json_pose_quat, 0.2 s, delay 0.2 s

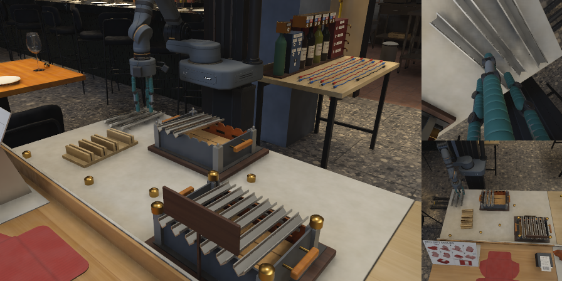R 353 -61 62, 1 0 -100, 5 -100 0, 49. Base. Camera 1200 1071 544, -67 -61 -41, -67 74 0
{"arm": {"position": [0.353, -0.061, 0.062], "rotation": [0.001, -1.000, -0.026, -0.004], "gripper": 0.049}, "base": [0.000, 0.000, 0.000]}

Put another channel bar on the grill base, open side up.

{"arm": {"position": [0.355, -0.060, 0.047], "rotation": [-0.002, -1.000, -0.031, -0.001]}}
